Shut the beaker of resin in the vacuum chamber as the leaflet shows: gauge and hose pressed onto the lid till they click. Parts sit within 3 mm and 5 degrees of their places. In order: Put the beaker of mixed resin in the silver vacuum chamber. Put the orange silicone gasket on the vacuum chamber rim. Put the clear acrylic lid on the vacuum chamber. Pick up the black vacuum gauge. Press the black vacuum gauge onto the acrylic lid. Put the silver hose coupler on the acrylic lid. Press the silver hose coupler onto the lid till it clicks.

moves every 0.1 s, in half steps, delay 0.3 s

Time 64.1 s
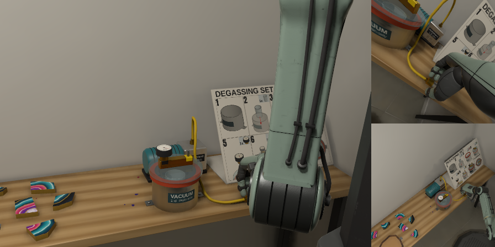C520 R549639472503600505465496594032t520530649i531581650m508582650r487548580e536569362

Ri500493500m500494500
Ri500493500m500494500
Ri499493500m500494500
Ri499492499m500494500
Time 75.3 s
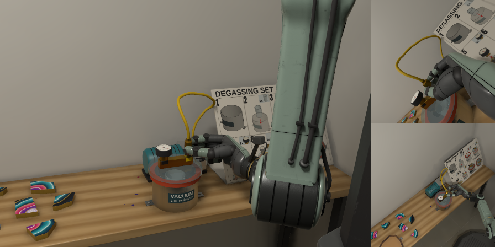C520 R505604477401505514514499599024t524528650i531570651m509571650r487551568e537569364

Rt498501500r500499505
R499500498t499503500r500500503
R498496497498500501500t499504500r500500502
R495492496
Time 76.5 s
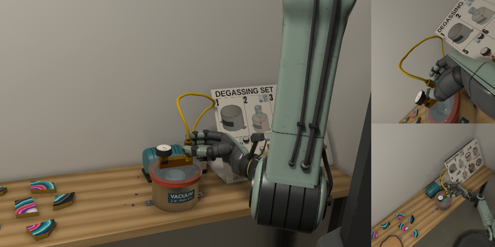C520 R504602475401505514514500599038t519528649i531585650m509585650r487548579e536569362

Rt500505500i500496500m500495500
Rt500505500i500496500m500495500
Rt500505500i500496500m500495500
Rt500505500i500496500m500495500
Rt500499500i500496500m500495500
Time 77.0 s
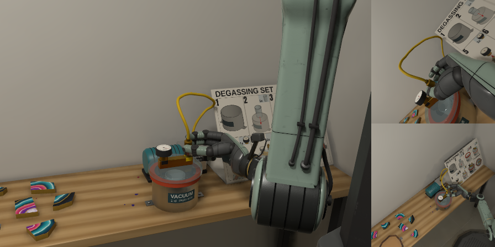C520 R504602475401505514514500599027t520533649i531580650m509579650r487548579e536569362

Ri500496500m500495500
Ri500496500m500499499
Ri500496500m500500499
Ri500496500
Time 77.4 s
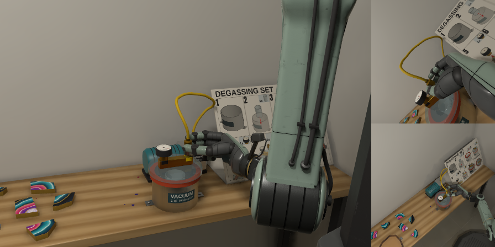C520 R504602475401505514514500599022t520534649i531575650m509573650r487548579e536569362

Ri500495500
Ri500495500
Ri500497500
Rt501516496i498495498m499494498r500500499
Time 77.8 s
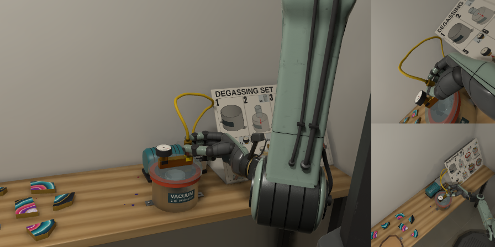C520 R504602475401505514514500599020t520533649i531570650m509574650r487548579e536569362

Rt503530490i497488495m499488495r500500496
Rt504539484i496483492m499484492
Rt504536485i497482492r500500496
Rt504536486i497481492m498483493r500500497
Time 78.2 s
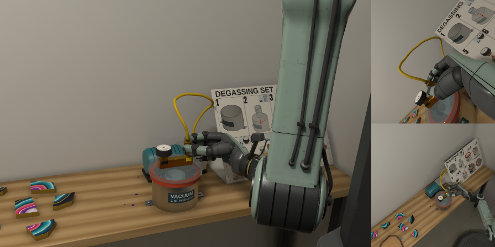C520 R504602475401505514514500599016t519536648i530569650m508572649r487548578e536569362

Rr500500497
Rm498483492r500501497
hold
Rt504536485r500501497
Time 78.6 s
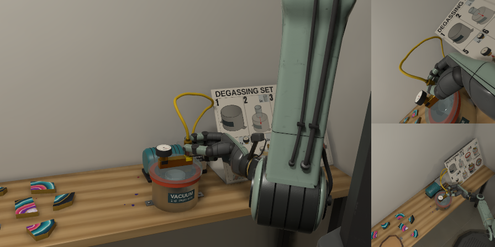C520 R504602475401505514514500599014t519537648i530569650m507572649r487548573e536569362

R500502500497500499500
R501502502494500501500r500501497
R501502502490500503500
R502504503490500503500
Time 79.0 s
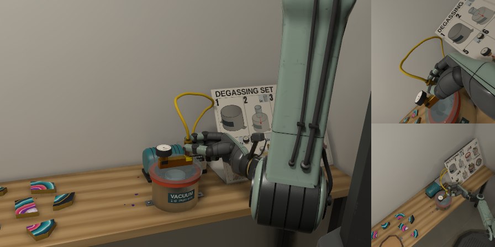C520 R504602476401505514514502599014t519537648i530569650m507572649r487550570e536569362

R501504502494500501500r500502499
hold
R500502500
hold
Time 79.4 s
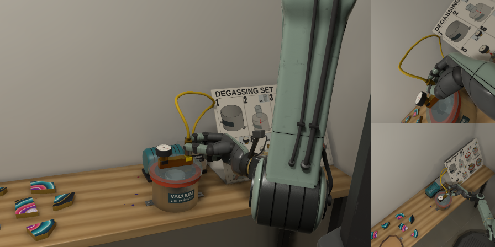C520 R504602476401504514514507599014t520537648i530569650m507571649r487551568e536569362

hold
R500508500t502536485m500484492
R500514500
R500518500
R500520500497500499500
R500524500
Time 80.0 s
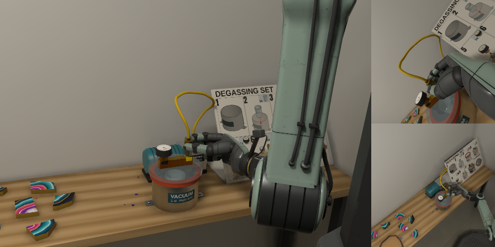C520 R504603476401503514514507599014t521537648i530569650m508571649r487552567e536569362

R499526498t502537484i497481492
hold
hold
hold
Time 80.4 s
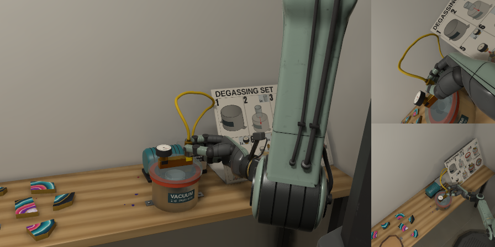C520 R504605476401503513514507599014t522537648i531569650m508571649r487552567e536569363

R500508500
R500502500
R500496500
R500492500
